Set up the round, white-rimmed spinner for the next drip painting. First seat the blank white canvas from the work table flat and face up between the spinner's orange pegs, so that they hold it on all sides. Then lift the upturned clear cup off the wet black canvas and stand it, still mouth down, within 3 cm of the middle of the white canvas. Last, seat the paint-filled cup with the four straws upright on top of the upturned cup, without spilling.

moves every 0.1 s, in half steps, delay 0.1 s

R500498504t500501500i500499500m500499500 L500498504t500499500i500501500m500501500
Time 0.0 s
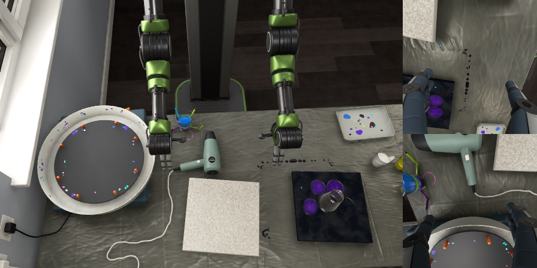C564 R461825384500600500504500400126t500425646i512574647m488574647e458738448 L571825388500600500496500600126t500575645i512426647m488426647e569738452

R504496500498500502500t500509500i500491500m500491500 L504494496496496502500t500491500i500509500m500509500
R512496495494502504500t500512500i500488500m500488500 L509490486492490502500t500488500i500512500m500512500
R525494485488504505500t500511500i500489500m500489500 L519480471484480505500t500489500i500511500m500511500
R537494478482504507500t500510499i500490499m500490499 L528472455476472507500t500498500i500500499m500500499
R550490470474506509500t500511500i500489500m500489500 L541460440467460510500t500491501i500507501m500507501
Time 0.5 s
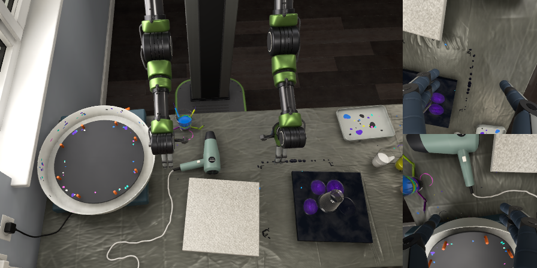C564 R463824382498600496502496400107t500437646i512561647m488561647e459739449 L573823385499600495490505599108t500563646i512438647m488438647e570739453

R564488465467508512500t500511500i500489500m500489500 L554448429461450512500t500497500i500504500m500504500
R574482462463512512500t500512500i500488500m500488500 L564436423457444516500t500492501i500507501m500507501
R582478462461514510500t500511500i500489500m500489500 L570426423455442518500t500481501i500515501m500515501
R584474466460514508500t500511500i500489500m500489500 L572422427453440520500t500496500i500503500m500503500
R584472470460514506500t500511500i500488500m500488500 L573418434453440520500t500489499i500509500m500509500
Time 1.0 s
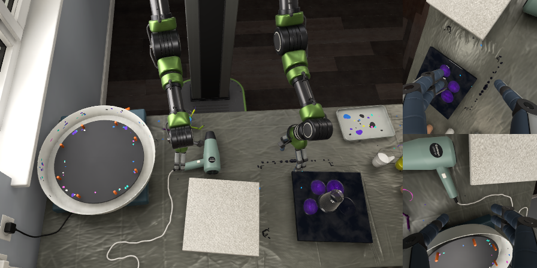C564 R476821374489596474497474404074t500454646i512545647m488545647e466743454 L584812369496594467455528585084t500550647i512448648m488448648e577742457

R581470474460514504500t500512500i500488500m500488500 L571414441453440522500t500511498i500492499m500492499
R579468478458512502500t500512500i500488500m500488500 L571410449453442524500
R573470482458510504500i500493500m500493500 L568408455453442524500i500492499
R569472483458510506500t500508498i500493499m500493499 L566404459451444524500
R563474487460508508500t500504500i500496500m500496500 L564400463451444524500
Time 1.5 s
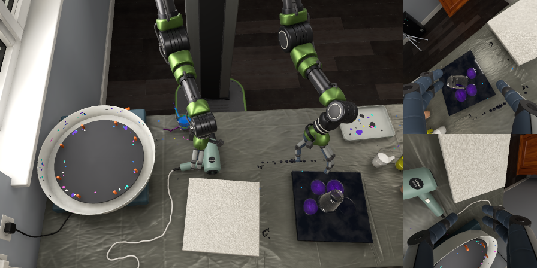C564 R492816368482584449490447416043t500470646i512530647m488530647e473748462 L599794357503578438421540547098t500558645i512443647m488443647e584747465

R559474491460506508500t500509498i500493499m500493499 L562394465451444526500
R558472493460506508500t500517495i500486497m500486497 L562386469453442526500
R560468497458504508500t500505499i500496499m500496499 L561376473453444528500
R564464503458504506500t500495502i500503501m500503501 L561368479453444528500
R570458509456504502500 L561360483450446530500
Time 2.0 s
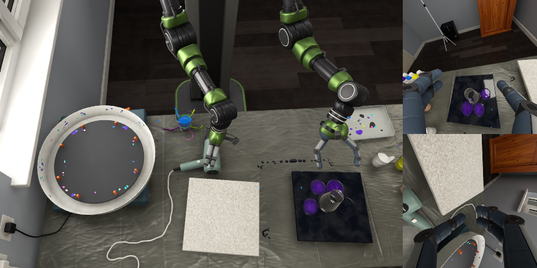C564 R505810365475566429490425434020t500483643i512519645m488519645e478751470 L613772349520556420405531499099t500559645i512442647m488442647e585751472

R567458513460504500500 L557364491454452530500
R561460515464504496500 L550376497459458528500
R549466514472502497500 L538396502465468524500
R537474514478500497500 L526420503473476521500
R523482511486500497500 L516446505481484513500
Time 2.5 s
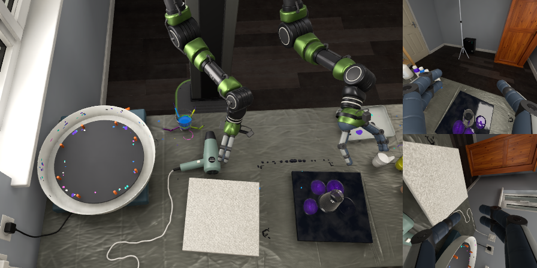C564 R518802367473546415488411455034t500474646i512525647m488525647e481754477 L624746347536538415407506464100t500559645i512442647m488442647e586753475

R512488507 L508470504
hold
hold
L498496502498500500500
hold
hold
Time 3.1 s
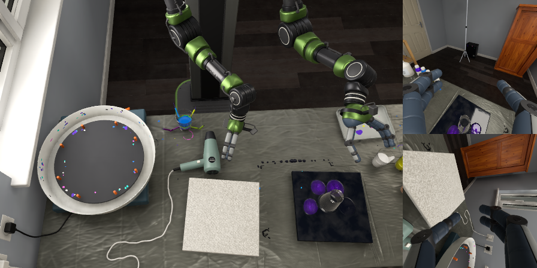C564 R520800368473542413488409460034t500474646i512525647m488525647e482755479 L626741347539534415409500459099t500559645i512442647m488442647e586753476

hold
hold
R496498504 L496496504
L494496506
R496498504
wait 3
R498502502 L498500502
R498510502e500510498 L498508502e502510496
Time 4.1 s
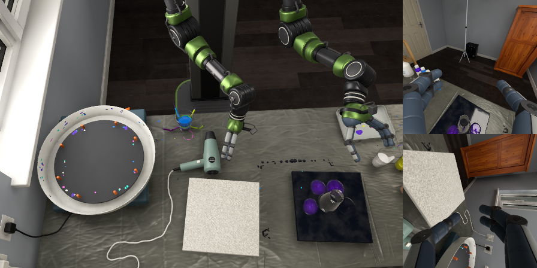C564 R520800368473542413488409459034t500474646i512525647m488525647e482755479 L625741347539534414409500459099t500559645i512442647m488442647e586753476

R498522502e500524498 L498522502e502524496
R496538502e500542498 L498538502e500540496
R496552502e500550498 L498552502e500550498
R498566502e502554496 L498564502e500556500
R498568502e502554496 L496566502e500558500
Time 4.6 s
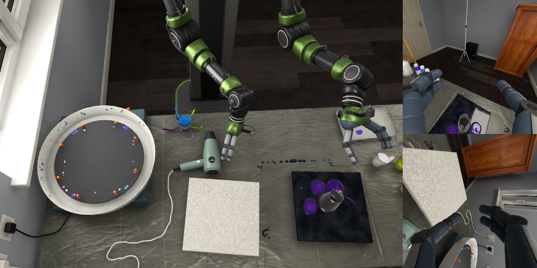C564 R520805368473542413488409459034t500474646i512525647m488525647e482760479 L625747347539534414409500459099t500559645i512442647m488442647e586758476

R498562502e502554496 L496562504e500556500
R498554502e502554498 L496556504e500554498
R498554502e502554498 L498554504e500554498
R498554502e502554498 L498552502e502554496
R498554502e502554498 L498552502e502554496
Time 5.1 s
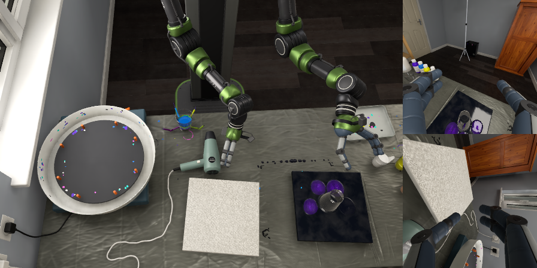C564 R520818368473542413488409460034t500474646i512525647m488525647e482771479 L625760347539534414409500459099t500559645i512442647m488442647e585770477

R498552502e502554498 L498552502e502554496
R498552502e502554498 L498552502e500554496
R498552502e502554498 L498552504e500554496
R498552502e502554498 L498550504e500554496
R498554502e502554498 L498552504e500554496
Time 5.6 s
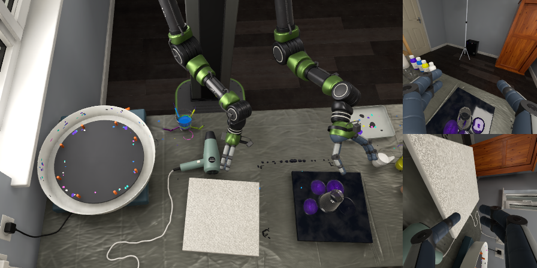C564 R520830368473542413488409459034t500474646i512525647m488525647e482783479 L625771347539534414409500459099t500559645i512442647m488442647e586781476

R498552502e502554498 L498552502e500554496
R498546502e500554498 L498546502e502552494
R498534502e500548498 L498534502e502544492
hold
hold
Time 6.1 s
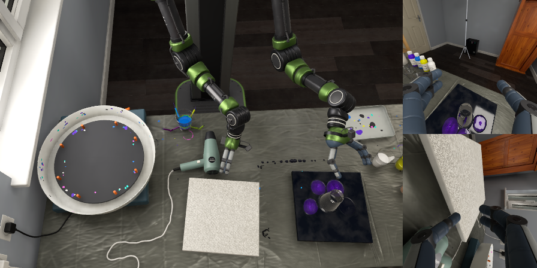C564 R520840368473542413488409459034t500474646i512525647m488525647e482794479 L625781347539534414409500459099t500559645i512442647m488442647e586792476

hold
R498502504
hold
hold
hold
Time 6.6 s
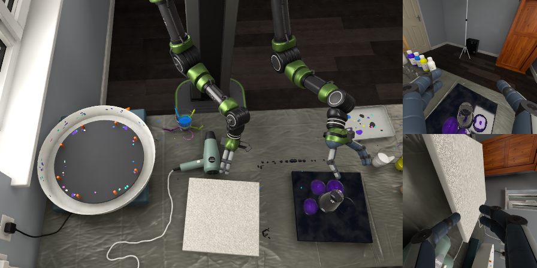C564 R520841368473542413488409459034t500474646i512525647m488525647e482796479 L625782347539534414409500459099t500559645i512442647m488442647e586794476

R498520496
R497542490
R495562482
R495564476
R496550468
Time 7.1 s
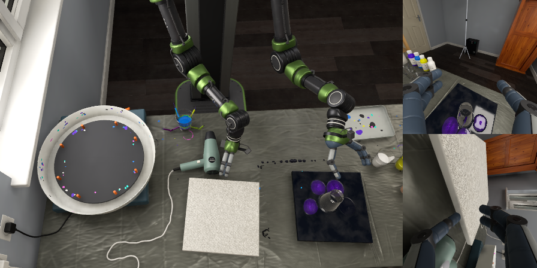C564 R520846367473542413488409460034t500474646i512525647m488525647e482795478 L625782347539534414409500459099t500559645i512442647m488442647e586794476

R494532462
R494514456
R494504458
R495498472
hold
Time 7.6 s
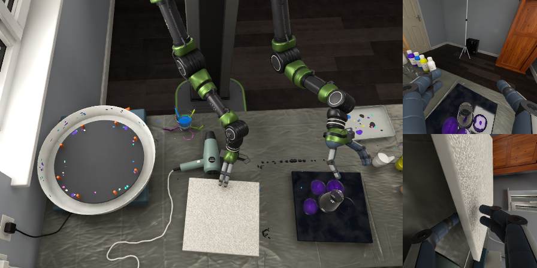C564 R519853359473542413488409460034t500474646i512525647m488525647e486789469 L625782347539534414409500459099t500559645i512442647m488442647e586794476

hold
hold
R498498502
hold
R498496502498500500500t500505500i500495500m500495500
R498492502496500502500
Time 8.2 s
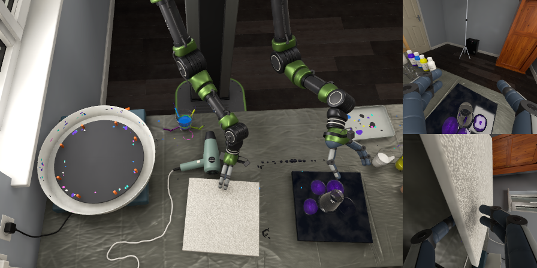C564 R519853357473542413488409459034t500474646i512525647m488525647e486788467 L625782347539534414409500459099t500559645i512442647m488442647e586794476

R498486504494500502500t500505500i500495500m500495500
R498482504490500503500t500500499i500495500m500495500
R498478506488500503500t500499500i500495500m500495500
R500478506486500503500i500495500m500495500
R500478506484500503500i500494500m500494500
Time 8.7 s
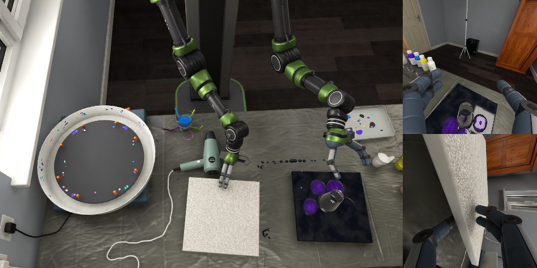C564 R519851357473537411489407465024t500477646i512517647m488517647e486789469 L625782347539534414409500459099t500559645i512442647m488442647e586794476

R500480506484500505500i500495500m500495500
R500480506484498505500i500494500m500494500
R500482506486500505500i500494500m500494500
R500486506488500503500i500494500m500494500
R500488504488500503500i500494500m500494500
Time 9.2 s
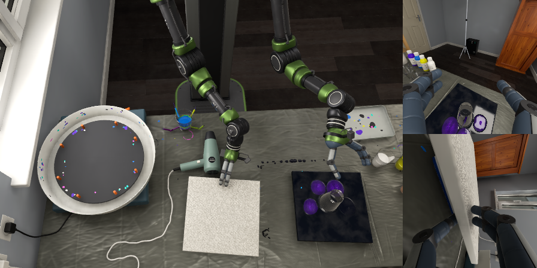C564 R519847357472527408493404474017t500476646i512510647m488510647e485792473 L625782347539534414409500459099t500559645i512442647m488442647e586794476

R500490504490500501500t500507498i500496498m500496498
R500490504492500502500t500518493i500490494m500490494
R498492504494500502500t500528487i500484490m500483490
Rt500528487i500481490m500480489
R498492506494500502500i500481490
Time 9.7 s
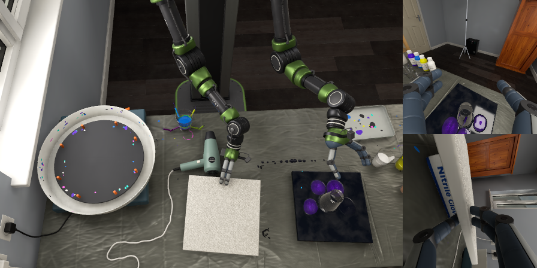C564 R519845358471521406494402480010t500480644i512507646m488507646e485792474 L625782347539534414409500459099t500559645i512442647m488442647e586794476

R499488512492500502500t500524490
R501482522488500503500
R502474534484500505500
R502466540478500507500
R504456544474500507500
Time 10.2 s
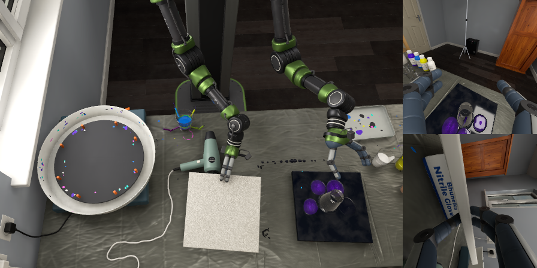C564 R520842361471513405497401487009t500481644i512507646m488508646e484794477 L625782347539534414409500459099t500559645i512442647m488442647e586794476

R504452540472500509500t500522490i500480489m500479488
R502450530470500508500
R501446518472500507500t500520492i500478488m500477487
R500438510478500505500
R498426506486500503500t500517494i500476487m500474486
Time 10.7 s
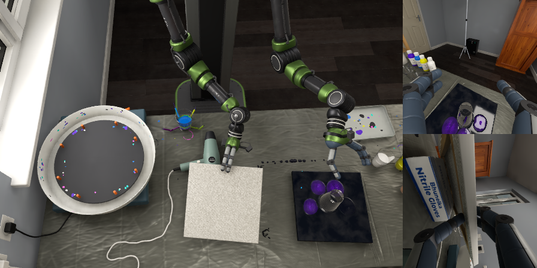C564 R520832367471494404502400505008t500484642i512509647m488510648e482798485 L625782347539534414409500459099t500559645i512442647m488442647e586794476

R498412504
R498406504t500516495i500475485m500473484
R498404502
R498410502
R498418502
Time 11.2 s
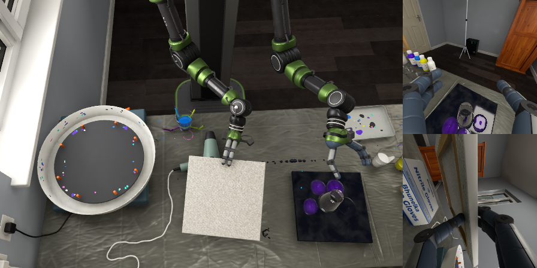C564 R521815367471491405503400509008t500484642i512509648m488510648e480799487 L625782347539534414409500459099t500559645i512442647m488442647e586794476

R498430502
R498440502
R498454502t500515496i500475485
hold
hold
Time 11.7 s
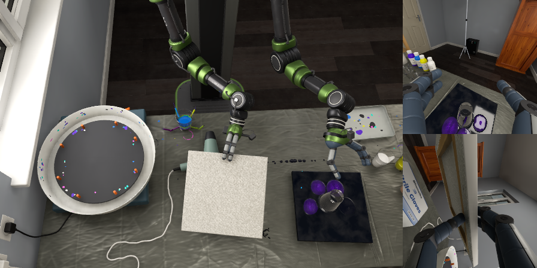C564 R521803367471491405503400509009t500484642i512509648m488510648e480799487 L625782347539534414409500459099t500559645i512442647m488442647e586794476

hold
R498496502496500500500
hold
Ri500474484m500473483
R494498504
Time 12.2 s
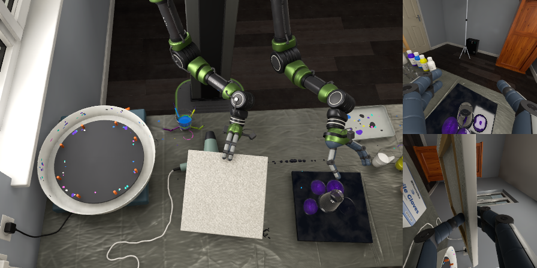C564 R521802367471490405503400509009t500484642i512509648m488510648e480799487 L625782347539534414409500459099t500559645i512442647m488442647e586794476

R475496511
R451496520
R418496530498498502500
R392496541498496502500
R369494548500494500500
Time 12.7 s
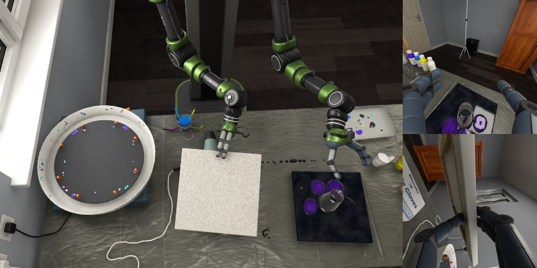C564 R513802370472490404503400509009t500484642i512509647m488510647e476801490 L626782347539534414409500459099t500559645i512442647m488442647e586794476

R355492553500494500500t500515496m500473483
R349490557500494500500
R347490556500494500500 L498498502
R347490556500496500500
R347490556500496500500
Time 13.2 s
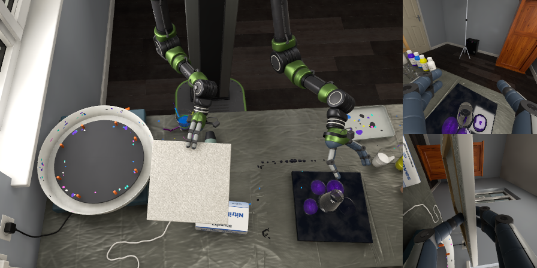C564 R484801380477493403503400507009t500483643i512508647m488509647e459806509 L625782347539534414409500459099t500559645i512442647m488442647e586794476

R347490558500496500500
R347490558500494500500
R347490558
R347490556500496502500
R347490556500496502500
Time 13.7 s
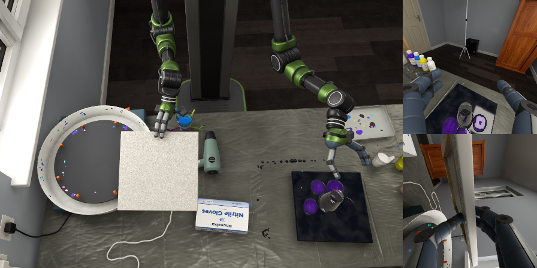C564 R453800391481495402502400505009t500483643i512508647m488509647e453805529 L625782347539534414409500459099t500559645i512442647m488442647e586794476

R347490556500494500500
R347490556500494500500
R347490556t500515496i500474483m500473483
R347490556500496500500
R347490556500496500500
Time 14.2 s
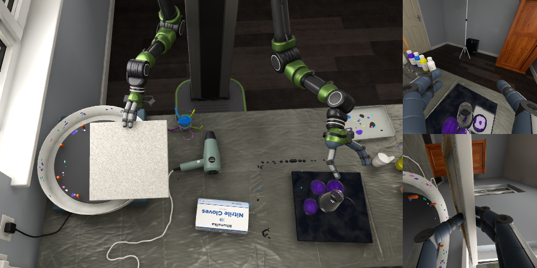C564 R422799402485497401502400503009t500483643i512508647m488509647e464804535 L625782347539534414409500459099t500559645i512442647m488442647e586794476

R347490556500494500500
R351492555500494502500
R361496551500496502500
R378506546500496500500
R406528537502498498500
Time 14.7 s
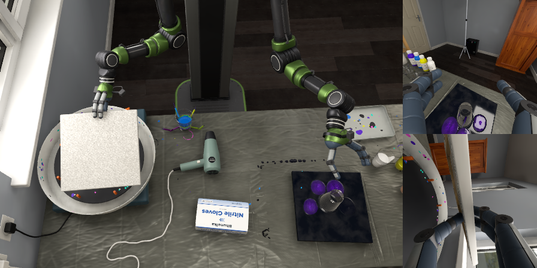C564 R392798413489499401503400501009t500482644i512507646m488508647e464806521 L625782347539534414409500459099t500559645i512442647m488442647e586794476

R432550529502498498500
R461572518504500498500
R481582511504500498500t500517495
R494584506
R500578504502500498500
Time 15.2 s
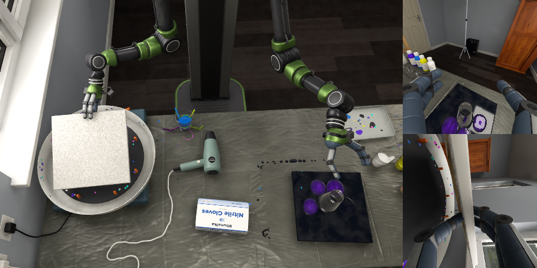C564 R381810417491502400502400498009t500482644i512507646m488508647e459806516 L625782347539534414409500459099t500559645i512442647m488442647e586794476

R500564504502502498500
R500548504502502498500
R502530504
hold
hold
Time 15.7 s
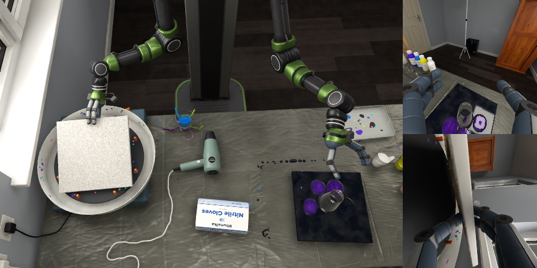C564 R381821417490505401501400495009t500482644i512507646m488508647e460806517 L625782347539534414409500459099t500559645i512442647m488442647e586794476

R500498502
hold
Rm500473483
hold
hold
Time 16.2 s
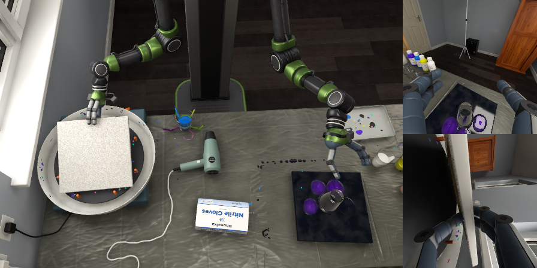C564 R381822417490505401501400495009t500482644i512507646m488508647e460806517 L625782347539534414409500459099t500559645i512442647m488442647e586794476

R502496502
hold
hold
R502498502
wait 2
R502508498500500498500t500513496i500480487m500478486
R502518496504500498500t500510498i500483490m500482490
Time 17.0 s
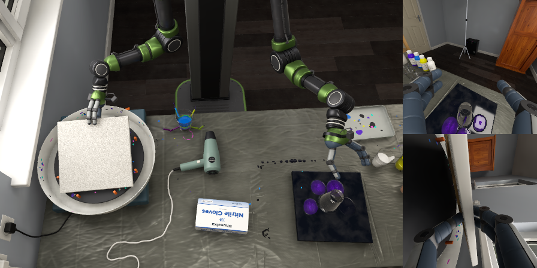C564 R381822417490505401501400495009t500482644i512507646m488508647e460806517 L625782347539534414409500459099t500559645i512442647m488442647e586794476

R502524496510500499500t500508499i500486492m500485492
R500522498514500501500t500506499i500488493m500487493
R500520500518500501500t500506499i500490494m500489494
R500520500520500503500t500505499i500491495m500490495
R500520500522500503500i500492496m500491496
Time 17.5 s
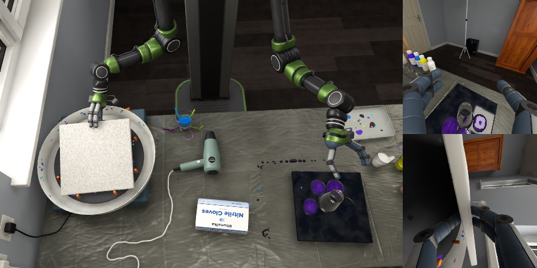C564 R381827417490514402500401486011t500479645i512507646m488507646e459806516 L625782347539534414409500459099t500559645i512442647m488442647e586794476

R500520500520500503500i500493496m500492496
R500514500514500501500t500506499i500494497m500493497
Rm500494497
R500502502t500506498
Ri500495498m500495498
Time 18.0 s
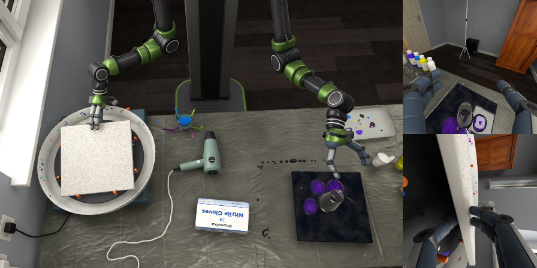C564 R382830416490525404501403475012t500477646i512507645m488507646e458806515 L625782347539534414409500459099t500559645i512442647m488442647e586794476

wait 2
R500504500510500500500t500503500i500497499m500498499
R500512500520500503500t500500501i500499500m500499500
R500516498528500503500t500499500i500502500m500502500
R500518496530500503500t500498499i500503500m500503500
R500520496528500503500t500497499i500505500m500505500
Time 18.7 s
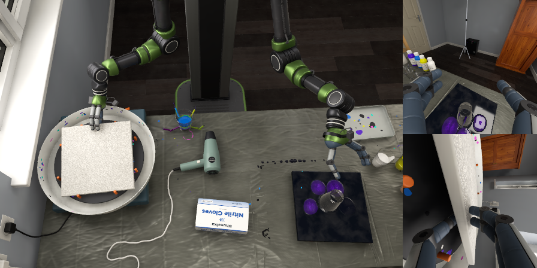C564 R382832416490533406502406467015t500475646i512507646m488507646e456806514 L625782347539534414409500459099t500559645i512442647m488442647e586794476

R500522500526500501500t500493499i500513500m500513500
R500522506524500501500t500490500i500518501m500518501
R497518514520500501500t500490500
R499512526516500501500
R496506536512500501500t500496499
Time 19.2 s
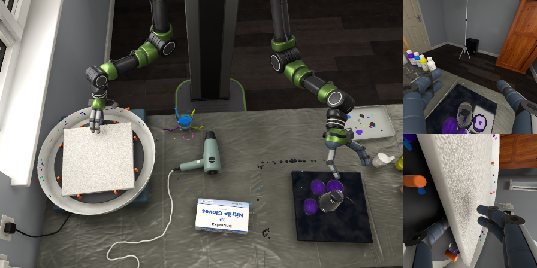C564 R381837416489549413503413451042t500464646i512523646m488523647e453806512 L625782347539534414409500459099t500559645i512442647m488442647e586794476

R498504544508500500500i500502500m500502500
R496500544506500500500
R498484538502500500500
R498462532496500500500
R499438526484500499500t500498501
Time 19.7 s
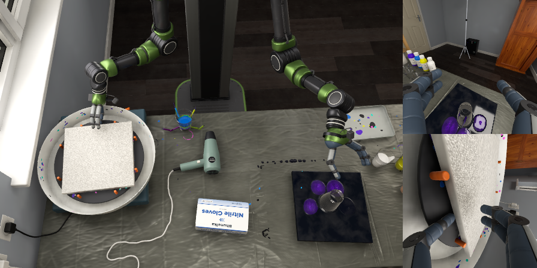C564 R381837423489554417504416445047t500463645i512527647m488527647e455806513 L625782347539534414409500459099t500559645i512442647m488442647e586794476

R499422526474500499500t500505501
R499422526470500497500t500508501
R497432524470500497500t500509500
R497454518478500499500
Rt500504500
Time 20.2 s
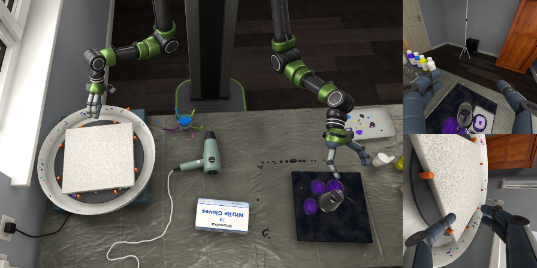C564 R380823428489541409503409458043t500467646i512528647m488527647e458806515 L625782347539534414409500459099t500559645i512442647m488442647e586794476

hold
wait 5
R500500502
hold
hold
R494486502494510492500t500492500i500508500m500508500
